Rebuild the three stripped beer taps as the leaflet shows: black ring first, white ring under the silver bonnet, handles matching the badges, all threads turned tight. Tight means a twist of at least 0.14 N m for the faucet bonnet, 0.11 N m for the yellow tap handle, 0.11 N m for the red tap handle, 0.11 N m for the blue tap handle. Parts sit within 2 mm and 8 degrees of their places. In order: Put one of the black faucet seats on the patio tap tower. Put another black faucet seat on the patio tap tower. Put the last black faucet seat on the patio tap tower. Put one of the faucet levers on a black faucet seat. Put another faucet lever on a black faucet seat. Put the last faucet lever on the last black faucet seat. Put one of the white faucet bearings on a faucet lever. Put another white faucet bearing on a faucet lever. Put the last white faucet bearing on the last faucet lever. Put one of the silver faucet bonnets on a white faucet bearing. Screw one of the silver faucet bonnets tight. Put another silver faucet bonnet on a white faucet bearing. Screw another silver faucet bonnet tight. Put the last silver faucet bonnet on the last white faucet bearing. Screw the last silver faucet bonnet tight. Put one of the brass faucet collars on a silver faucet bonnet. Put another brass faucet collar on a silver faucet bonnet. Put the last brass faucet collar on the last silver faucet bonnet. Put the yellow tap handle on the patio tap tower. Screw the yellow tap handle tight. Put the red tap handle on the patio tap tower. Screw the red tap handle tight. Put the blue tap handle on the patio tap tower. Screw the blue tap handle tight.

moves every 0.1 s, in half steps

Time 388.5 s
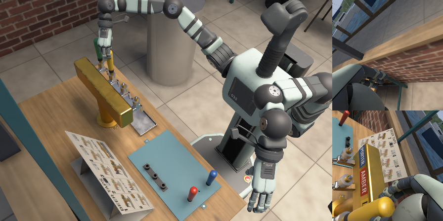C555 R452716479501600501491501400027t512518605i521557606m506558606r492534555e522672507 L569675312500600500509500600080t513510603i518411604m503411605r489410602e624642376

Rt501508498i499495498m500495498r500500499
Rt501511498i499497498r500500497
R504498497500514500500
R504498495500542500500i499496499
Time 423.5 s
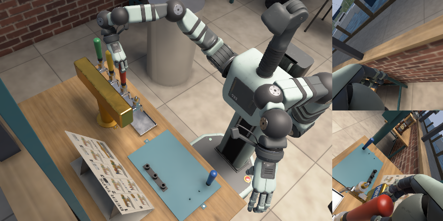C555 R467715459500600499547499412025t512521604i520559605m505558604r491534549e521665492 L569675312500600500509500600080t513510603i518411604m503411605r489410602e624642376

R503498499500536500500
R504498502500562500500
R505500503500582500500r500501499
R503498504500594500500t502506499i499495499m500498500
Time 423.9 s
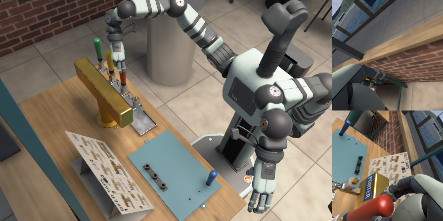C555 R467716458501600499506499400025t511521604i520559605m505558604r491535548e523671509 L569675312500600500509500600080t513510603i518411604m503411605r489410602e624642376

R501498503500604500500t502507499r500501499
R501498498500614500500t502508498i499494499
R501498498499616502500t502510498i499493499m500497499
R501498498501616503500t503511498
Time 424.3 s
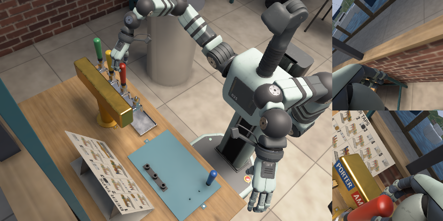C555 R467716459502600499431500427025t511521604i520559605m505558605r491536547e527679523 L569675312500600500509500600080t513510603i518411604m503411605r489410602e623642376

R501498498500616500500
R501498498500616500500t503509498e512414426
R503500499500616500500t502507499i499494499m500498500e530388388
R504500500500618500500e540386353
